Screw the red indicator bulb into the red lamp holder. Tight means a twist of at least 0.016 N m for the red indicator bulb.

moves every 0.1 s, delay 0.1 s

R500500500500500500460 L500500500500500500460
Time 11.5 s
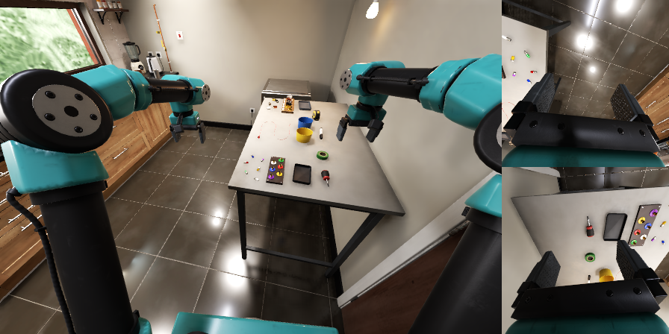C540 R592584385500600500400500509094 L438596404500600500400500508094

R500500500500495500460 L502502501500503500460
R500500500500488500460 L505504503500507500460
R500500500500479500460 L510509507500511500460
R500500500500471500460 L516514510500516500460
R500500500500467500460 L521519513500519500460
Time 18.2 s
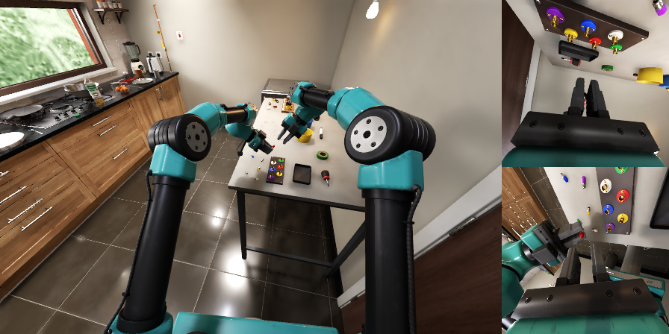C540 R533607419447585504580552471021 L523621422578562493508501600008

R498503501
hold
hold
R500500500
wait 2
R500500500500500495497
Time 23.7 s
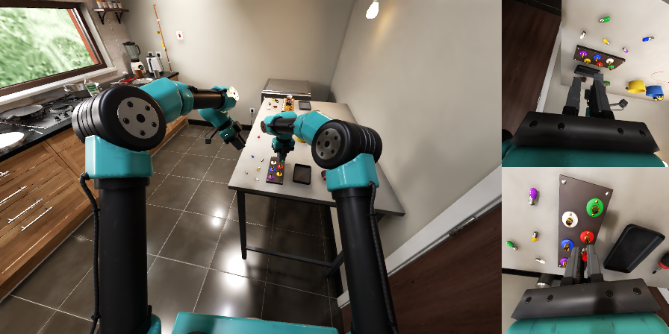C540 R538637424500600500598500519010 L490607409555584496508500600017

R503512501
R501512500
R501510500
R500507500
R500504500
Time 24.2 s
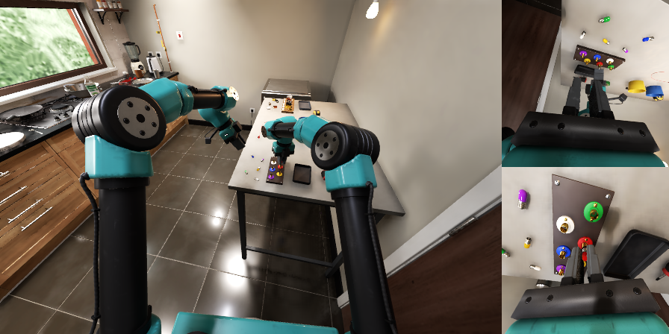C540 R539643424500600500598500519010 L490607409555584496508500600017

R500503500500502500500
R500502500500512500500
R500502500500524500500
R500502500500537500500
R500502500500547500500
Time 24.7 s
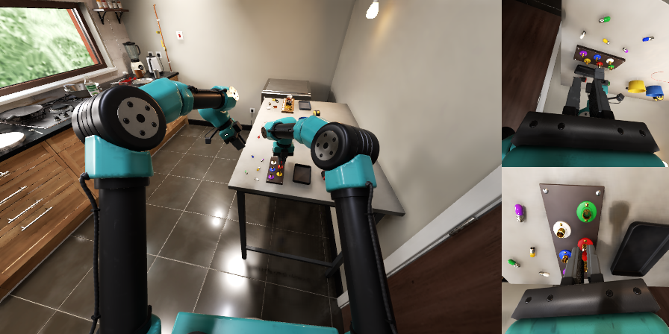C540 R539644424500600500600500494010 L490607409555584496508500600017

R500502500500552500500
R500502500500553500500
R500502500500553500500
R500502500499554500500
R500502500499554500500
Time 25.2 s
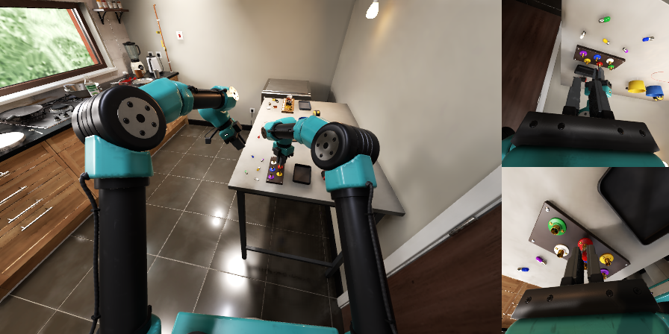C540 R539644424500600500542500409010 L490607409555584496508500600017

R500502500500553500500
R500502500500554500500
R500502500500553500500
R500502500500553500500
R500502500500553500500
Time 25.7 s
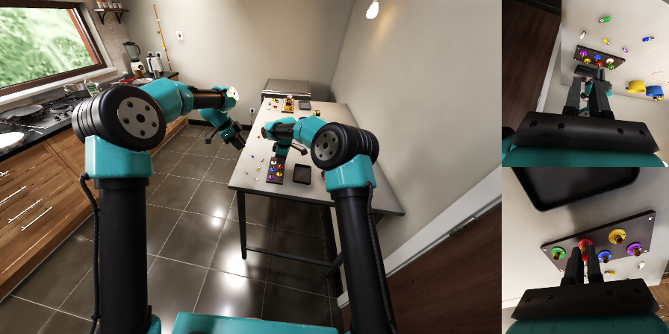C540 R539644424500600500456500410009 L490607409555584496508500600017

R500502500500554500500
R500502500500553500500
R500502500500553500500
R500502500500553500500
R500502500500553500500
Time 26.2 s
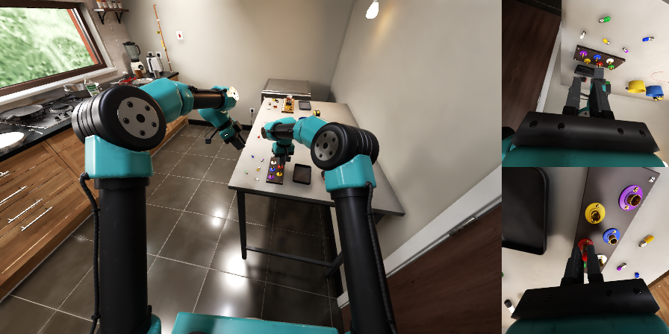C540 R539644424500600500400500499009 L490607409555584496508500600017

R500502500500553500500
R500502500500554500500
R500502500500554500500
R500502500500554500500
R500502500500553501500
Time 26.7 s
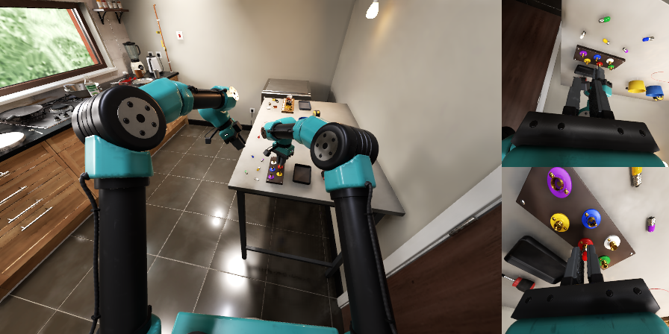C540 R539644424500600500445500583009 L490607409555584496508500600017

R500502500500553501500
R500502500500553500500
R500502500500553500500
R500502500500554500500
R500502500500553500500
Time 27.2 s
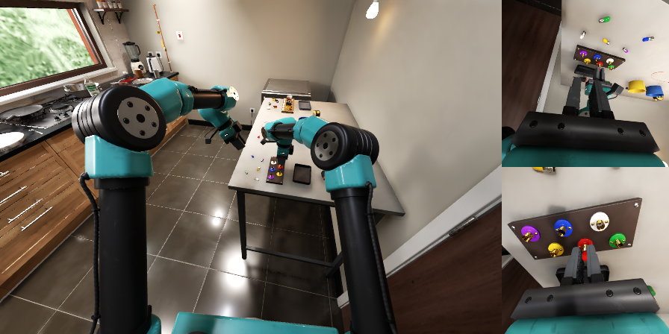C540 R539644424500600500539500592010 L490607409555584496508500600017

R500502500500546500500
R500502500500536500500
R500502500500522500500
R500502500500509500500
hold
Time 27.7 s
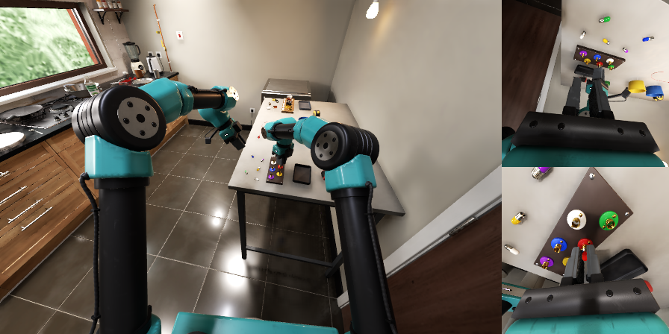C540 R539644424500600500581500558009 L490607409555584496508500600017

hold
R500502500500498500505
R500502500500495500500
R500501500500486500500
R500500500500476500500
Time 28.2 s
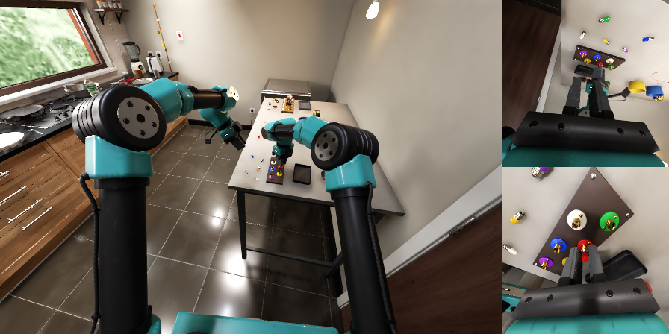C540 R539645424500600500578500563014 L490607409555584496508500600017

R500500500500463500500
R500500500500453500500
R500500500500449500500
R500500500500448500500
R500500500500447500500
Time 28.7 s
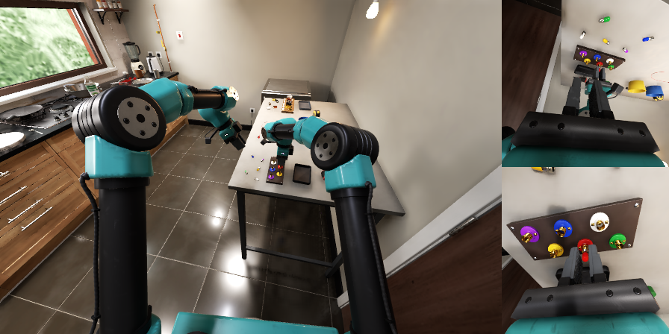C540 R539645424500600500510500599014 L490607409555584496508500600017

R500500500500448500500
R500500500500448500500
R500500500500448500500
R500500500500447500500
R500500500500447500500
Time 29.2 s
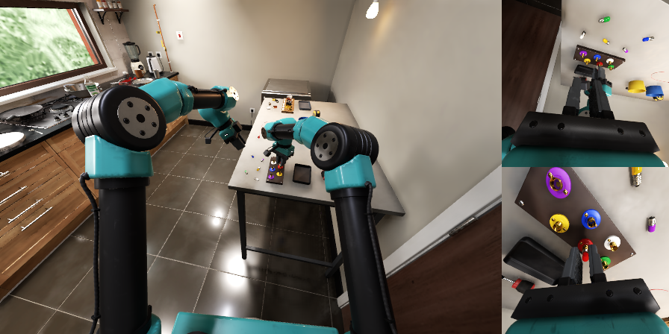C540 R539645424500600500417500556014 L490607409555584496508500600017

R500500500500447500500
R500500500500448500500
R500500500500448500500
R500500500500447500500
R500500500500448500500
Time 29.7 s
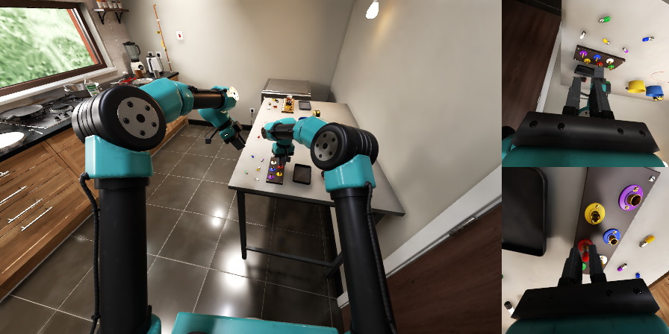C540 R539645424500600500405500470014 L490607409555584496508500600017

R500500500500448500500
R500500500500448500500
R500500500500448500500
R500500500500448500500
R500500500500448500500
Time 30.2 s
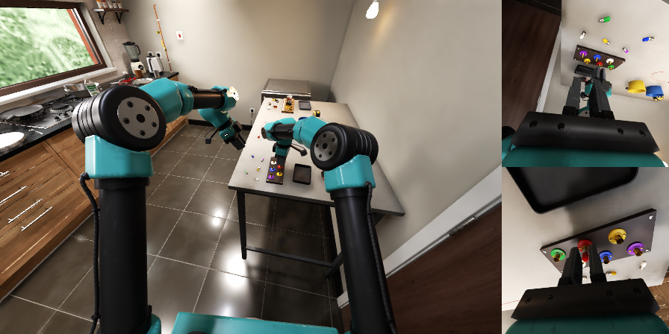C540 R539645424500600500482500402014 L490607409555584496508500600017

R500500500500448500500
R500500500500448500500
R500500500500448500500
R500500500500448500500
R500500500500447500500
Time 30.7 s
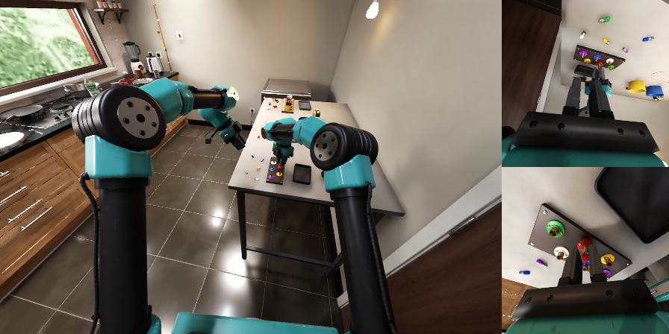C540 R539645424500600500564500423014 L490607409555584496508500600017

R500500500500448501500
R500500500500448501500
R501500501500455500500
R500500500500466500497
R500500500500479500500
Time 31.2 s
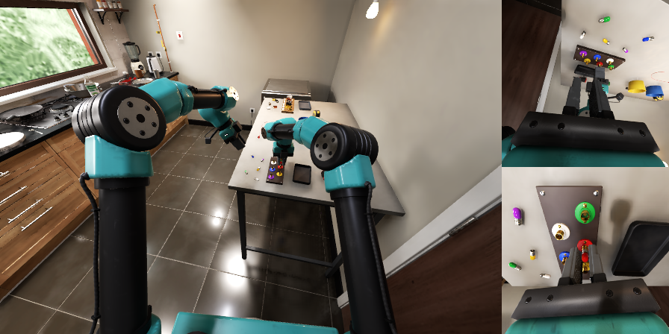C540 R539645424500600500600500504014 L490607409555584496508500600017

R500500500500490500497
R500500500500504500500
R500500500500519500500
R500500500500534500500
R500500500500545500500
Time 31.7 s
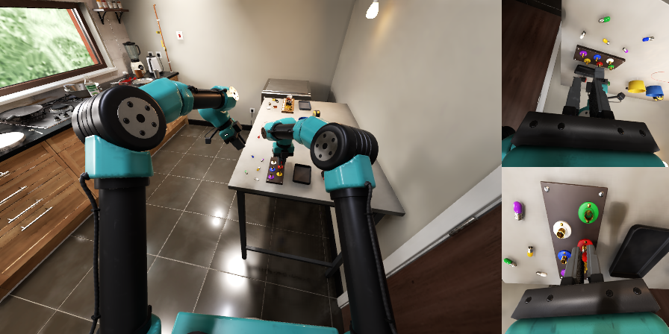C540 R539645424500600500600500498009 L490607409555584496508500600017

R500500500500551500500
R500500500500552500500
R500500500500554500500
R500500500500554500500
R500500500500553500500
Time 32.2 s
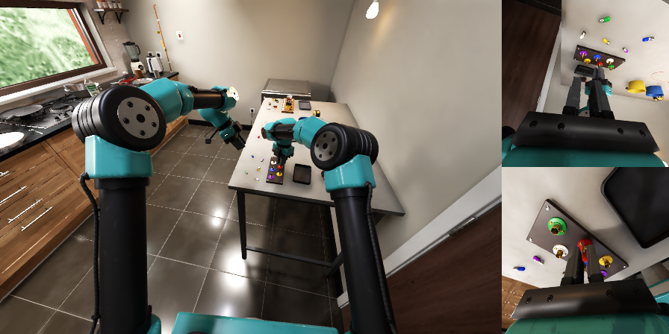C540 R539645424500600500547500412009 L490607409555584496508500600017

R500500500500553500500
R500500500500553499500
R500500500500552499500
R500500500500552500500
R500500500500552500500
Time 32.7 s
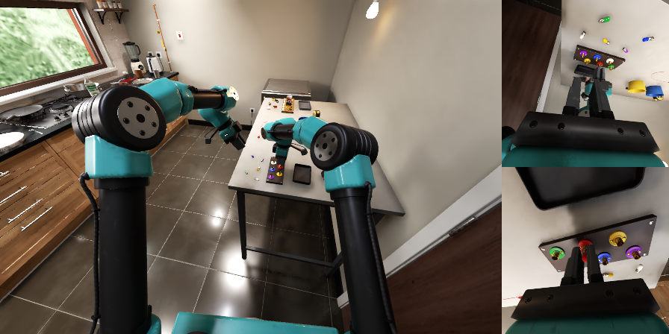C540 R539645424500600500452500412009 L490607409555584496508500600017

R500500500500553500500
R500500501500553500500
R500500501500552500500
R500500501500553500500
R500500500501552500500
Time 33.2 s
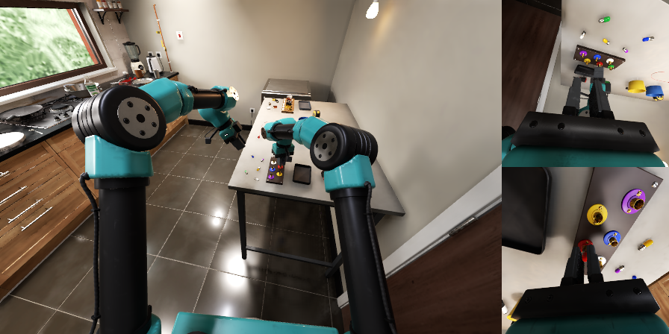C540 R539645424500600499400500493009 L490607409555584496508500600017

R500500501501552500500
R500500501500553500500
R501500500500554500500
R501500500500553500500
R500500500500553500500
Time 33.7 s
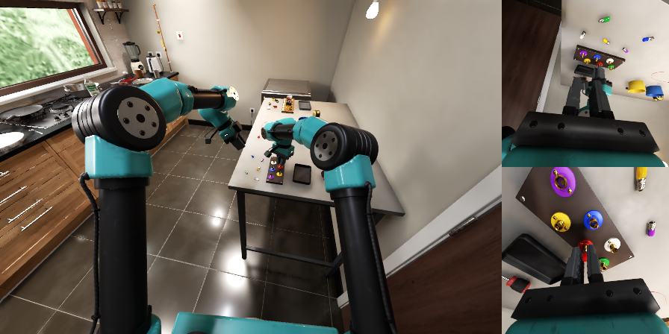C540 R539645424500600500432500574009 L490607409555584496508500600017

R500500500500552500500
R500500500500553500500
R501500500500553500500
R501500500500553500500
R500500500500553500500
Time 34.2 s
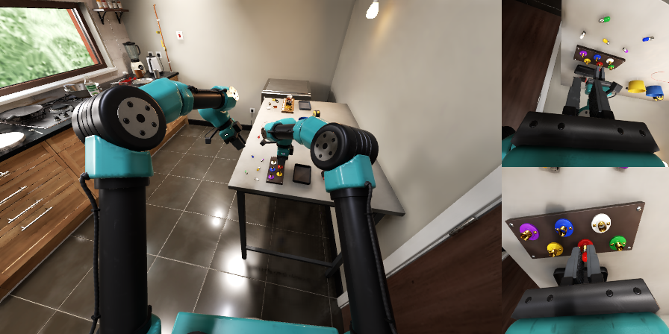C540 R539645424500600500534500594009 L490607409555584496508500600017

R500500500500548500500
R500500500500538500500
R501500500500525500500
R501500500500511500500
hold
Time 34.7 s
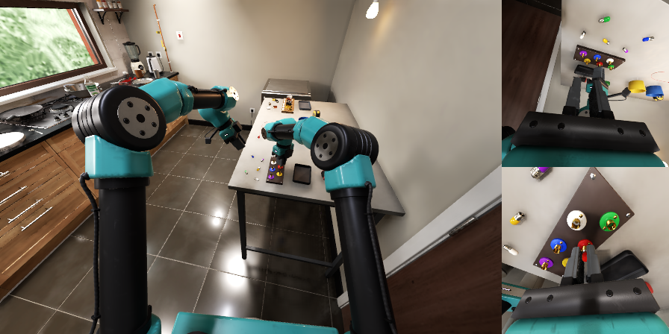C540 R539645424499600500581500558009 L490607409555584496508500600017

hold
R500500500500498499505
R500500500500495499500
R500500500500486500500
R500500500500475500500
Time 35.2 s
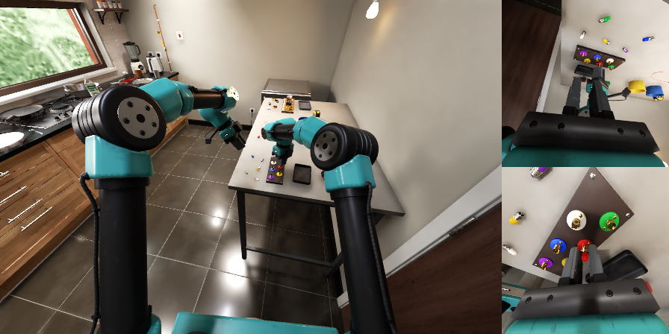C540 R539645424500600500578500562014 L490607409555584496508500600017

R500500500500462500500
R500500500500452500500
R500500500500448500500
R500500500500448500500
R500500500500448500500
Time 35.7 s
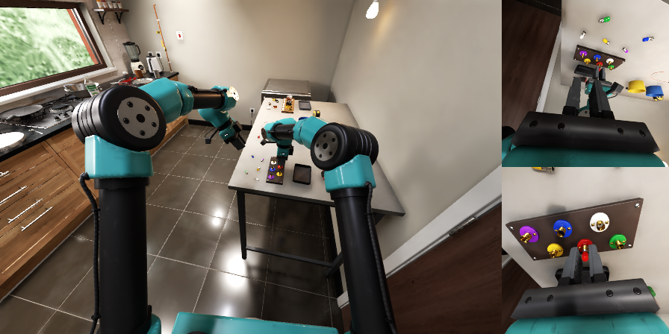C540 R539645424500600500500500600014 L490607409555584496508500600017

R500500500500448500500
R500500500500448500500
R500500500500447500500
R500500500500447500500
R500500500500448500500
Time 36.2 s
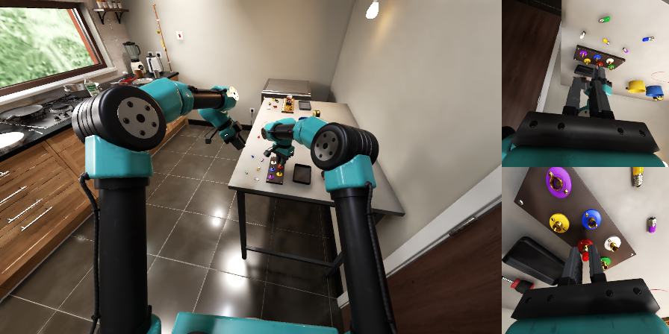C540 R539645424500600500422500563014 L490607409555584496508500600017

R500500500500449500500
R500500500500448500500
R500500500500448500500
R500501500500447499500
R500501500500447499500
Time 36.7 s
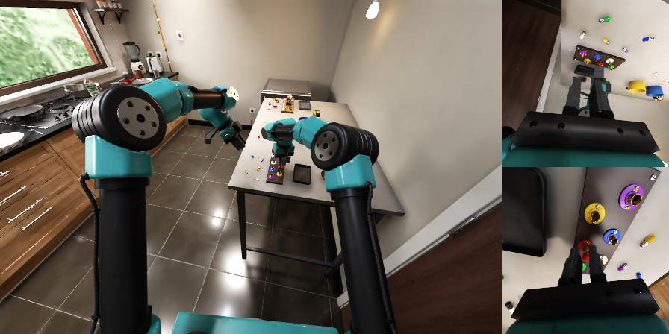C540 R539645424500600500408500461014 L490607409555584496508500600017

R500500500500448500500
R500499500500449500500
R500500500500448500500
R500500500500448500500
R500500500500447500500
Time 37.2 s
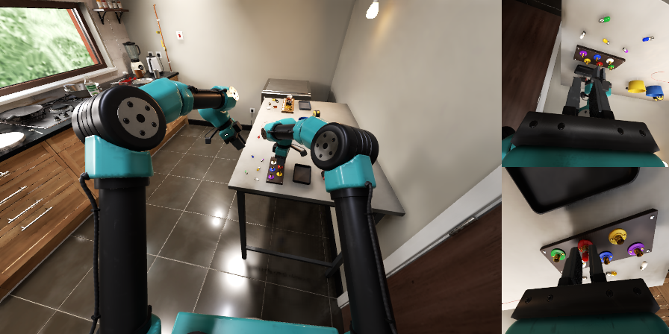C540 R539645424500600500482500402014 L490607409555584496508500600017

R500500500500448500500
R500500500500448500500
R500500500500448500500
R500500500500448500500
R500500500500447500500
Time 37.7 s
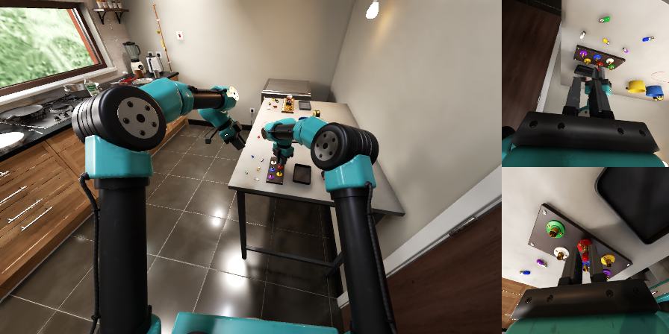C540 R539645424500600500564500423014 L490607409555584496508500600017

R500500500500447500500
R500500500500449500500
R500500500500456500500
R500500500500466500497
R500500500500478500500
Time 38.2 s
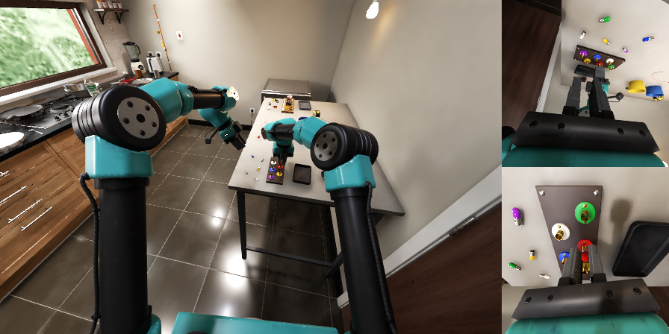C540 R539645424500600500600500509012 L490607409555584496508500600017

R500500500500489500497
R500500500500505500500
R500500500500519500500
R500500500500533500500
R500500500500546500500
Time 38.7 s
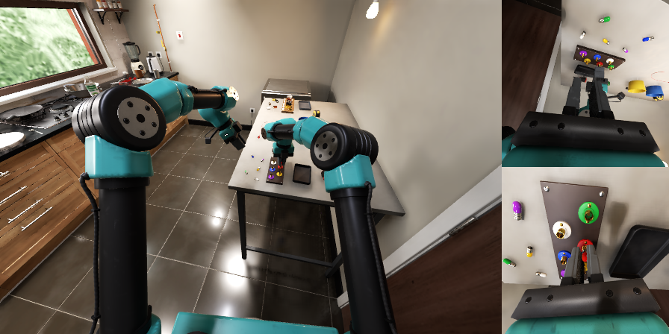C540 R539645424500600500600500499010 L490607409555584496508500600017

R500500500500552500500
R500500500500553500500
R500500500500553500500
R500500500500553500500
R500500500500553500500
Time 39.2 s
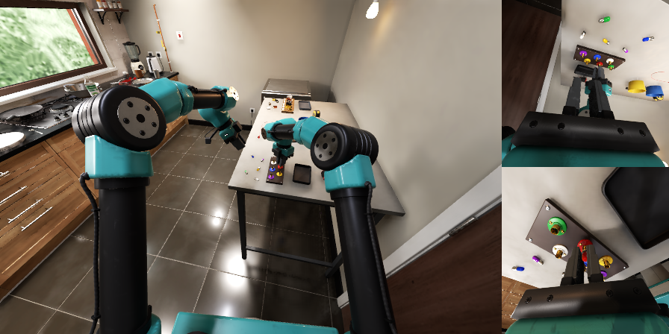C540 R539645424500600500548500412009 L490607409555584496508500600017

R500500500500553500500
R500500500500553500500
R500500500500554500500
R500500500500553500500
R500500500500552500500
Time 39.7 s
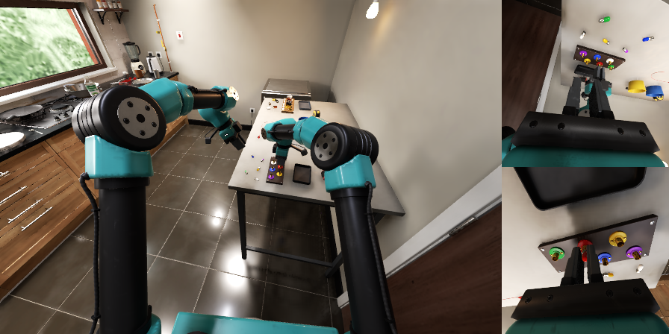C540 R539645424500600500461500408009 L490607409555584496508500600017

R500500500500553500500
R500500500500553500500
R500500500500553500500
R500500500500552500500
R500500500500552500500
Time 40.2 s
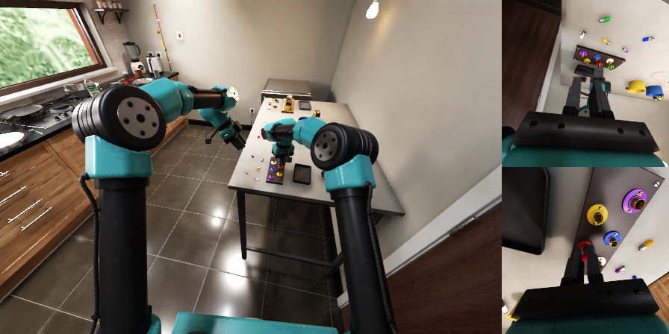C540 R539645424500600500400500492009 L490607409555584496508500600017

R500500500500554500500
R500500500500553500500
R500500500500553500500
R500500500500553500500
R501500500500553500500
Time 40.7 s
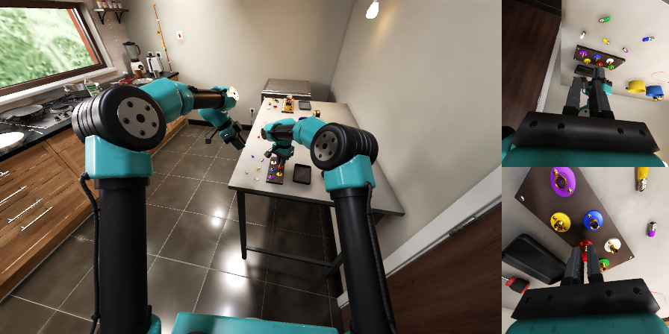C540 R539645424500600500432500574009 L490607409555584496508500600017

R501500500500552500500
R500500500500553500500
R500500500500554500500
R500500500500553500500
R500500500500553500500
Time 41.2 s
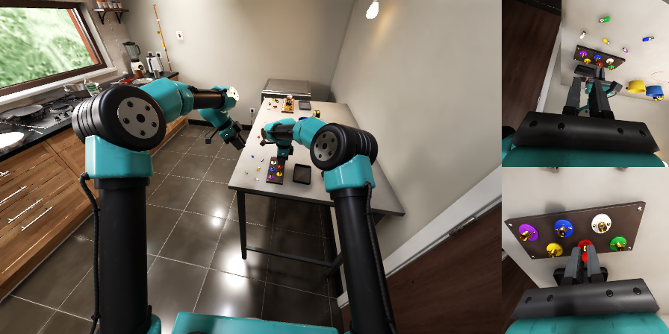C540 R539645424500600500524500597009 L490607409555584496508500600017

R500500500500548500500
R500500500500537500500
R500500500500525500500
R500500500500512500500
hold
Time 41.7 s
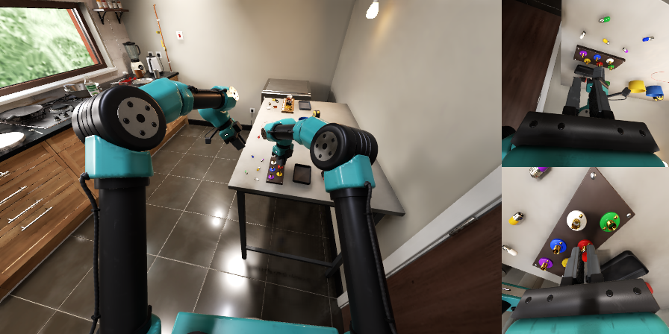C540 R539645424500600500581500558009 L490607409555584496508500600017

hold
R500500500500498500505
R500500500500495500500
R500500500500486500500
R500500500500475500500
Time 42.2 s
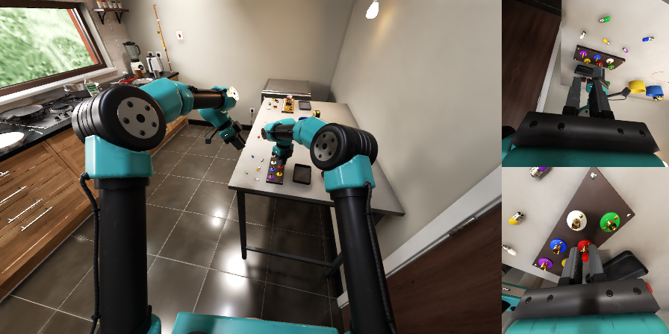C540 R539645424500600500578500563014 L490607409555584496508500600017

R500500500500463500500
R500500500500454500500
R500500500500449500500
R500500500500447500500
R500500500500448500500
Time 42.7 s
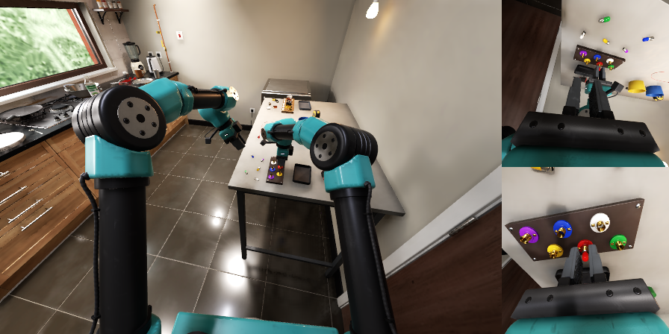C540 R539645424500600500499500600014 L490607409555584496508500600017

R500500500500449500500
R500500500500447500500
R500500500500448500500
R500500500500448500500
R500500500499448500500
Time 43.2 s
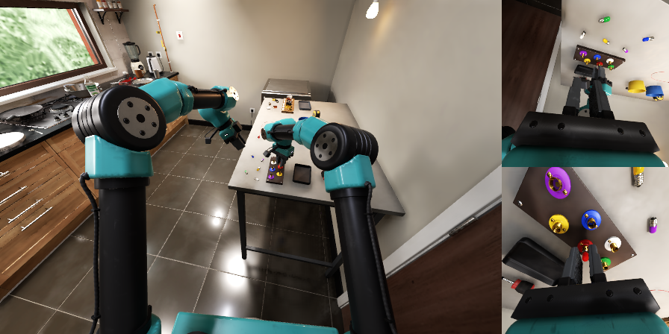C540 R539645424500600500422500563014 L490607409555584496508500600017

R501500500499448500500
R500501500500447500500
R500500500500448500500
R500500500500447500500
R500500500500448500500
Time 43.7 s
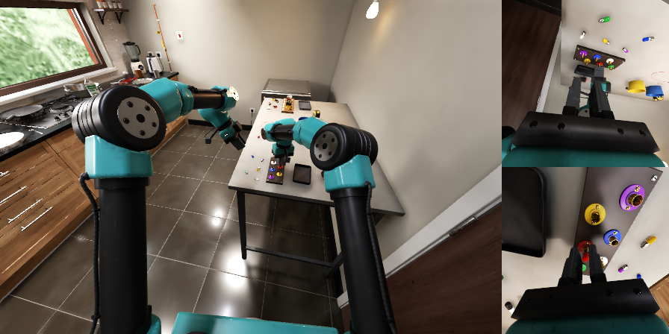C540 R539645424500600500404500470014 L490607409555584496508500600017

R500500500500448500500
R500500500500448500500
R500500500500448500500
R500500500500449500500
R500500500500448500500
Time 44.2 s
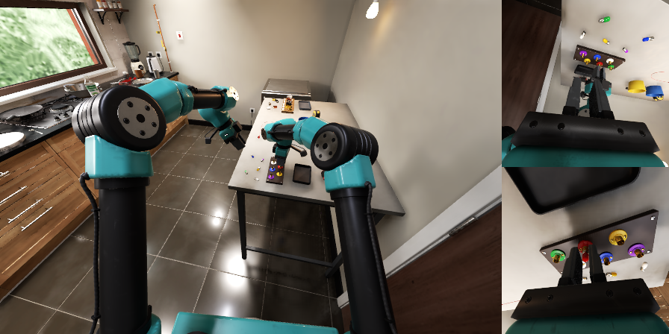C540 R539645424500600500481500402014 L490607409555584496508500600017

R500500500500448500500
R500500500500447500500
R500500500500447500500
R500500500500448500500
R500500500500448500500
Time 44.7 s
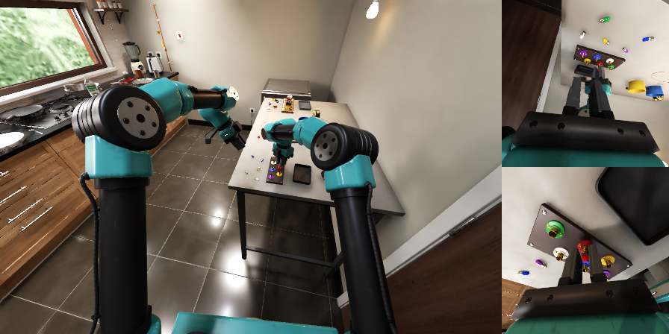C540 R539645424500600500571500430014 L490607409555584496508500600017

R500500500500448500500
R500500500500448500500
R500500500500455500500
R500500500500465500497
R500500500500478500500
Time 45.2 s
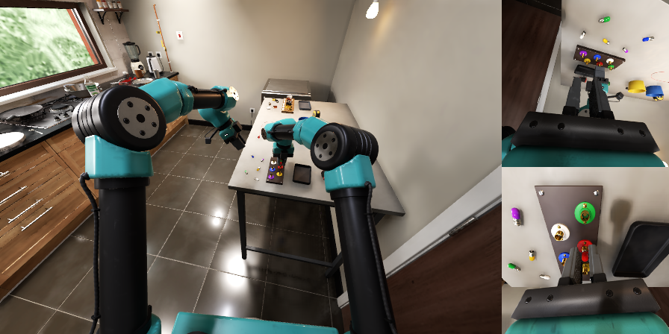C540 R539645424500600500600500509013 L490607409555584496508500600017

R500500500500490500497
R500500500500505500497
R500500500500519500500
R500500500500533500500
R500500500500545500500
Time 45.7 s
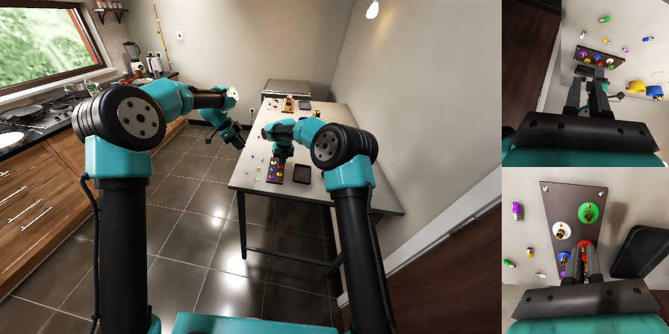C540 R539645424500600500600500491009 L490607409555584496508500600017

R500501500500552500500
R500500500500553500500
R500500500500552500500
R500500500500553500500
R500500500500554500500
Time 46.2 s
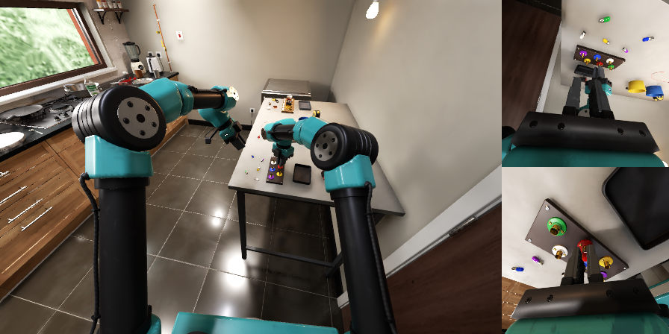C540 R539645424500600500556500417009 L490607409555584496508500600017

R500500500500553500500
R501500500500552500500
R501500500500552500500
R500501500500552500500
R500501500500553500500
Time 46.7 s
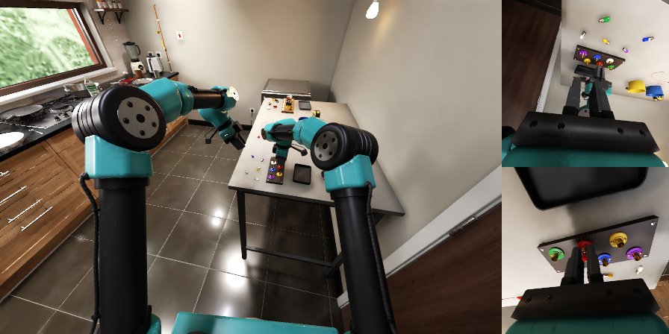C540 R539645424500600500461500408009 L490607409555584496508500600017

R500501500500553500500
R501501500500553500500
R501500500499553500500
R500500500499553500500
R500500500500552500500
